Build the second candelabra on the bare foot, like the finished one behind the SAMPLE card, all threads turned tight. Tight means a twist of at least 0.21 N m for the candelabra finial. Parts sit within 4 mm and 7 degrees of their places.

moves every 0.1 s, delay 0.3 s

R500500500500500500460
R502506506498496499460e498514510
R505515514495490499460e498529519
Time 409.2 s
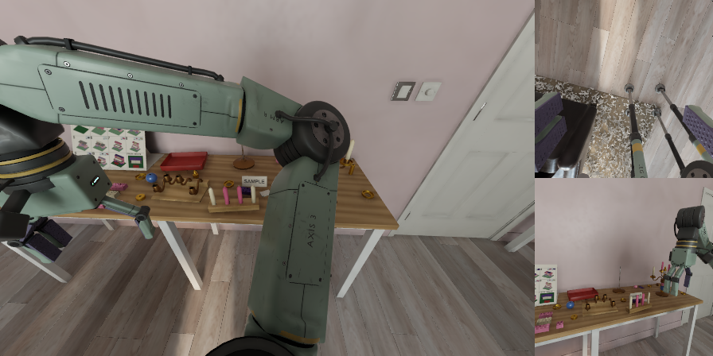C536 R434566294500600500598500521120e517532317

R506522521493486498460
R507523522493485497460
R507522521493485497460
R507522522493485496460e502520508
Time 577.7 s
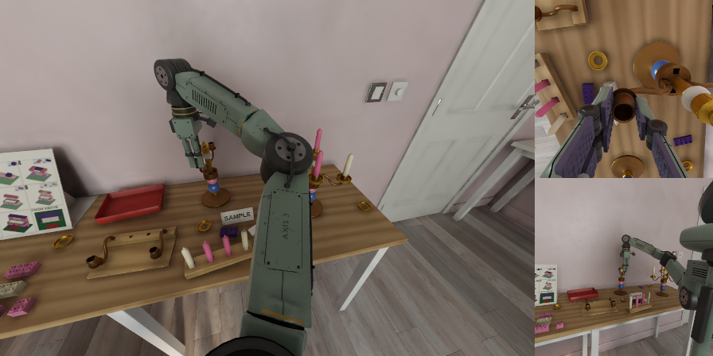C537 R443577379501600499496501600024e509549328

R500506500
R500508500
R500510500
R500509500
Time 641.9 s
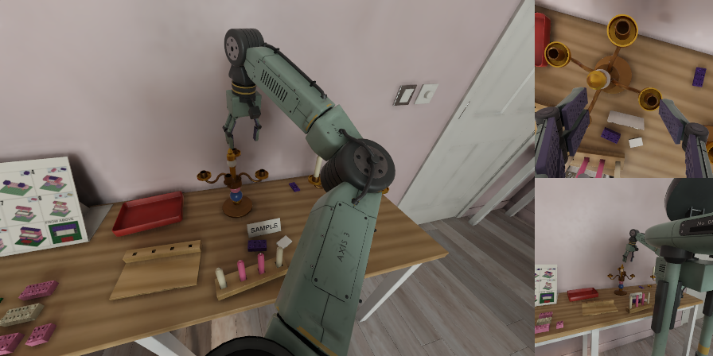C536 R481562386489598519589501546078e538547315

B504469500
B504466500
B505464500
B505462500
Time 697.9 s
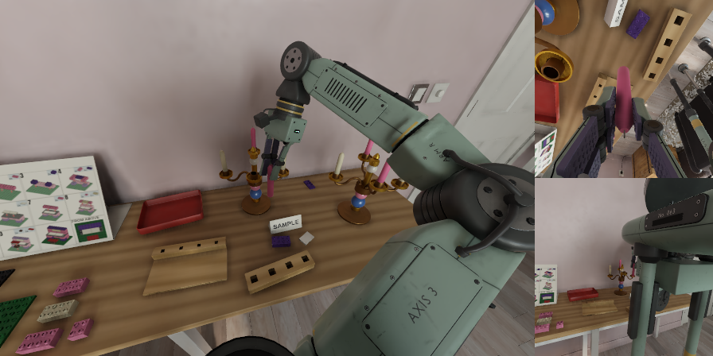C536 R502566349474595482556500417017e563541289

R485500529501514500500e485505520
R490505521501510500500e491503511
R495504510501505500500
R499502503
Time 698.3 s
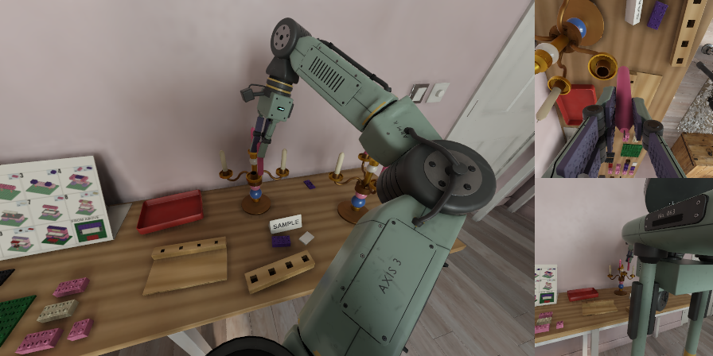C536 R495558363470595489532499405017e554540300

hold
hold
R497502499
R495503498501500500500
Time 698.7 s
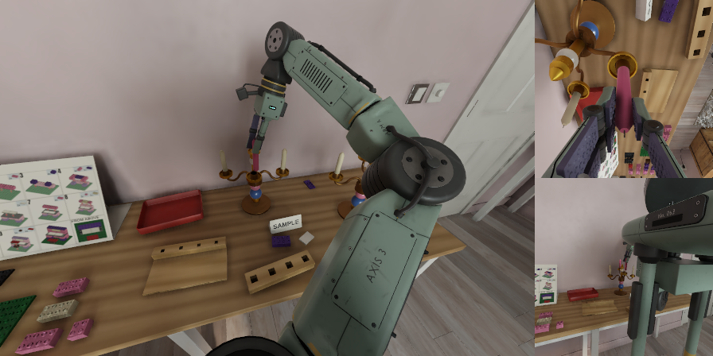C536 R492559369470595493523500403017e551541303

R495505498
R497506499
R498508500
R499510501
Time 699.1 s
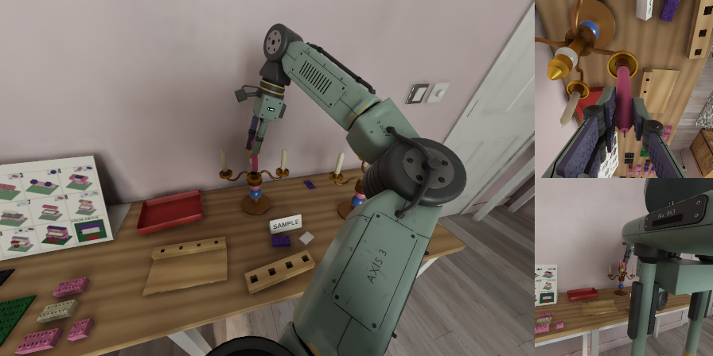C536 R491560368470595494523501403017e551541302

R500512501
R500512501
R500510501
R500507500
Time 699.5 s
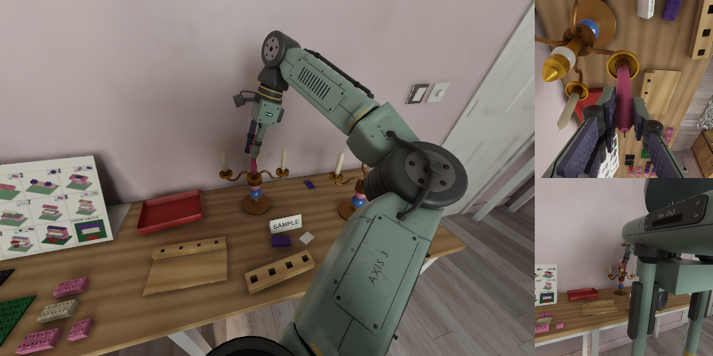C536 R490564368470595494523501403017e553543303

R500504500
hold
hold
R500501500500500500519
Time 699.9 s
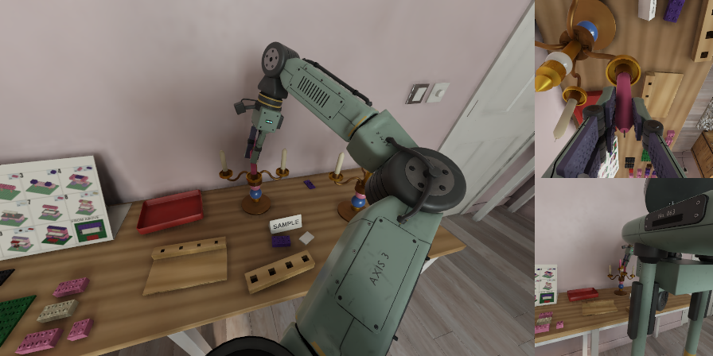C536 R490568368470595494523501403017e554545303

hold
hold
hold
hold
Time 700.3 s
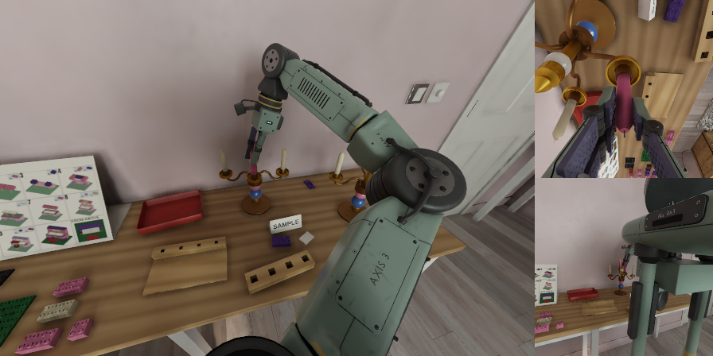C536 R490568368470595494523501403019e554545303

hold
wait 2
R502483501
R503468501e488483500
R495463501e482479502
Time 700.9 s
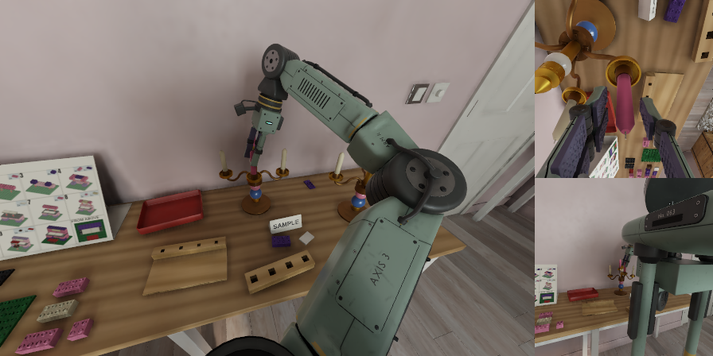C536 R490568368470595494523501403036e554545303

R485465502500500500540
R472470502500500500540
R463473502501500499540e469492518
R460476501501500499540
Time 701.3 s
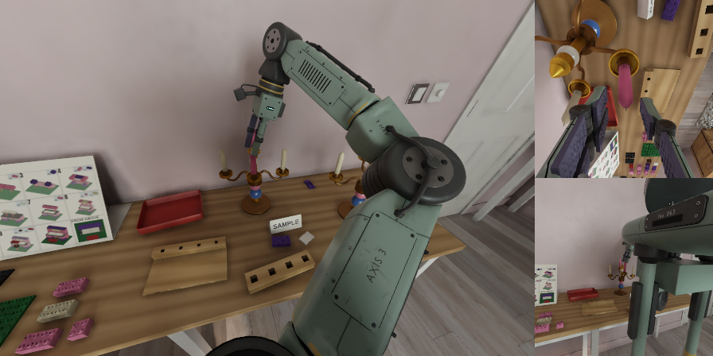C536 R490557369469595494523501403036e550539303

R464480501500500500500
R471483501
R480488501
R490494501
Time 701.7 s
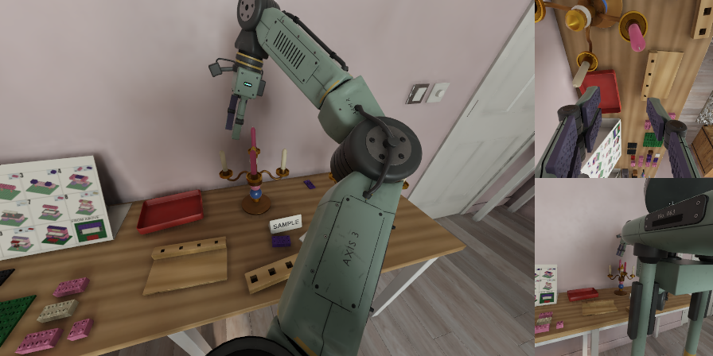C536 R476546370470595494523501403056e537535310

hold
hold
hold
hold
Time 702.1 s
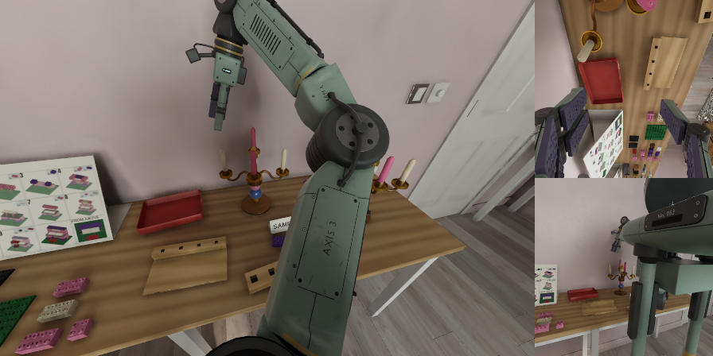C536 R467540370470595494523501403080e528532312

hold
hold
hold
hold
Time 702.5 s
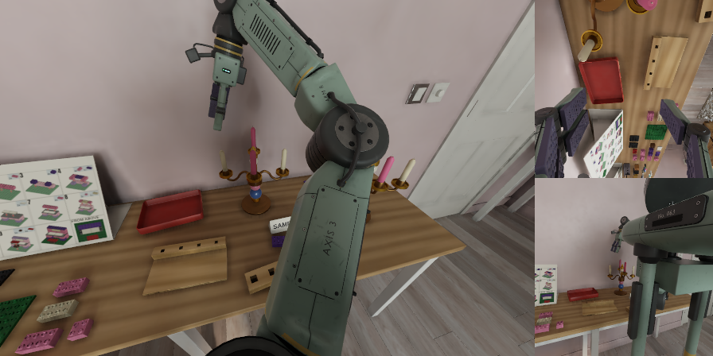C536 R467540370470595494523501403080e529532312

hold
hold
hold
hold
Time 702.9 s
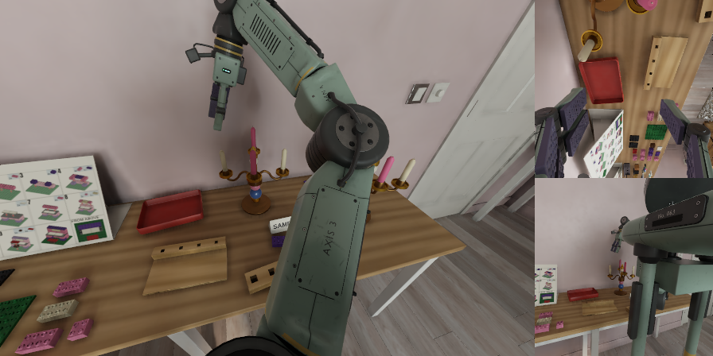C536 R467540370470595494523501403080e529532312

done
